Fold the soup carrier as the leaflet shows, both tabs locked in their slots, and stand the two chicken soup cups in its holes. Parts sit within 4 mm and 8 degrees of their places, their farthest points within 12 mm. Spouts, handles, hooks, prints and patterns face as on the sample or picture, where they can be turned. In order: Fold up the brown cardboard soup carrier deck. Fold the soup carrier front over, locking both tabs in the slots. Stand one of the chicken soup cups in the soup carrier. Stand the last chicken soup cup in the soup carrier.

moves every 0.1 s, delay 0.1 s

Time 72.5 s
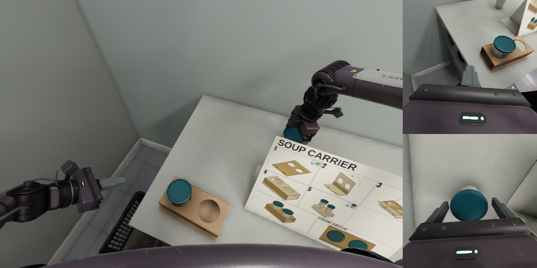C554 R590648355515599500502500400104e603544293 L437635306563562547559500420000e367532232

R504498499501496474500
R504497499502497474500
R503497499502497478492
R502498500501497484500
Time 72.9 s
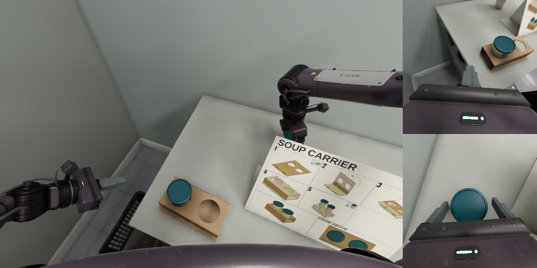C554 R591647355547588504507501400104e590545302 L437635306563562547559500420000e367532232

R502499500501499491500
hold
R501500498500500499500
hold
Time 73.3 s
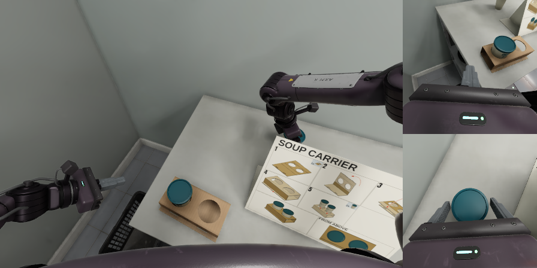C554 R592647355558581506509500400096e586546304 L437635306563562547559500420000e367532232

hold
hold
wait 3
R503500498
hold
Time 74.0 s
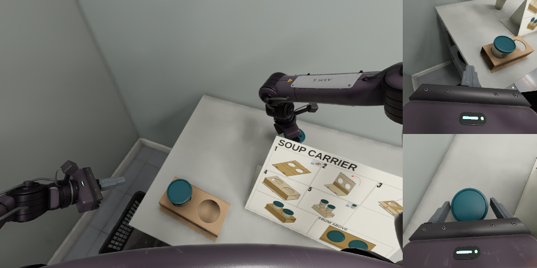C554 R592647355558581505509500400096e586546304 L437635306563562547559500420000e367532232

hold
hold
R501499499500500500497
R501499499500500500496
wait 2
